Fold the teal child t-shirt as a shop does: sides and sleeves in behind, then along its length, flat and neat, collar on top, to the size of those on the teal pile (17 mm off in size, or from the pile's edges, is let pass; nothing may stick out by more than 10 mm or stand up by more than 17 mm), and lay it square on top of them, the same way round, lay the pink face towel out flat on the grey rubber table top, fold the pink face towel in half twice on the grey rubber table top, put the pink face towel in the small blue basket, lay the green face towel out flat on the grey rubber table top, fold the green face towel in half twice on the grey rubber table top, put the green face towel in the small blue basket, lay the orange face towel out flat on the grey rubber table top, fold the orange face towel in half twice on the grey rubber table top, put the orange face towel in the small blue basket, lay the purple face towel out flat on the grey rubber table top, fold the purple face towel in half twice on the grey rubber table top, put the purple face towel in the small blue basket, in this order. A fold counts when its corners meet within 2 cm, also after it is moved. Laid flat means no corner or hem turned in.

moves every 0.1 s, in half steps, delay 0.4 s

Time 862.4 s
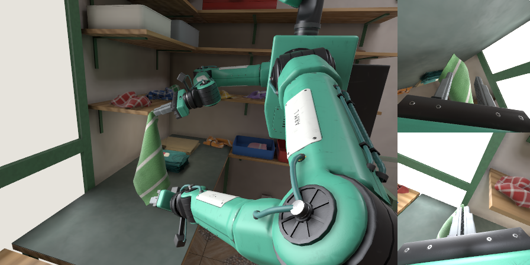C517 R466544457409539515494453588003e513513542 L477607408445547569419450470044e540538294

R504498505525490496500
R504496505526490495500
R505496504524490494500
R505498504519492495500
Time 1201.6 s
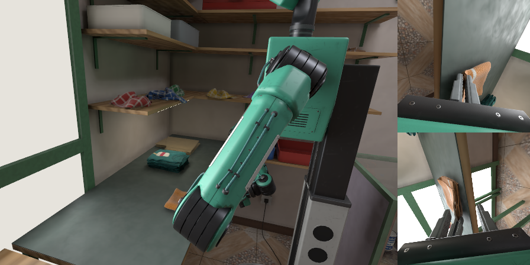C517 R533639462412546509545588487053e566588545 L505642446433564536437424518006e511573347

hold
L501498502
hold
hold
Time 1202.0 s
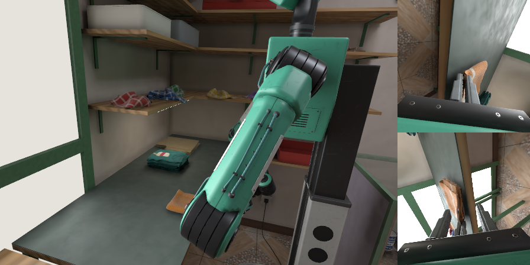C517 R533639462412546509545588487053e566588545 L507642443427557538444419516006e514575345

hold
L505498496501500502500
L508498494502500503500
L511498491503500508500
L513498487503500510500
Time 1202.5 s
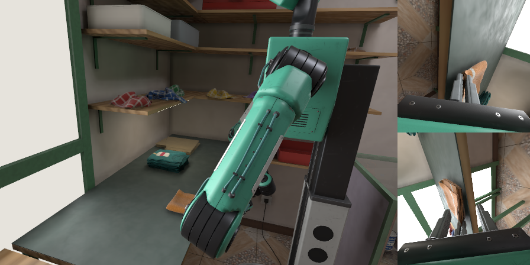C517 R533639462412546509545588487053e566588545 L507642444427557538445418517006e515575345

L515498486503500510500
L513498487502500509500
L513500487502500506500
L513500487501500504500
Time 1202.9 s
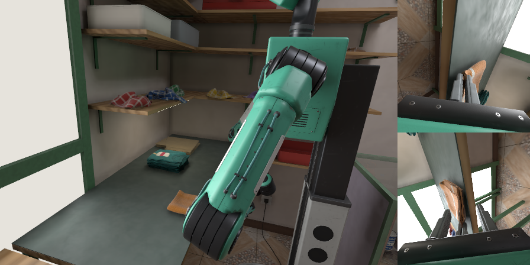C517 R533639462412546509545588487053e566588545 L508642442425554539448416515006e516575344

L516500488501500504500
L514500489501500504500
L513500490
L509500493
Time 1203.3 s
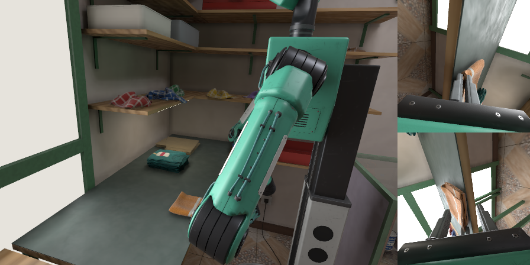C517 R533639462412546509545588487053e566588545 L511642439422549539452413514006e518576342

L506500498501500502500e494498502
hold
hold
hold
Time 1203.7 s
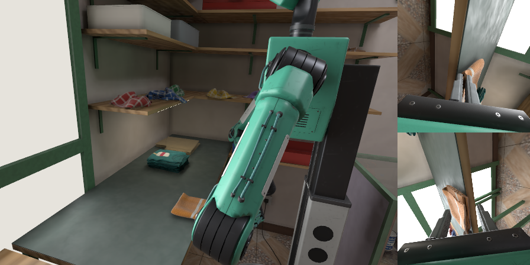C517 R533639462412546509545588487053e566588545 L513642437421547540454412513006e520576341

R494504495500500500493e505504496
R484508489e508508491
R477510490
R477508490500500500493
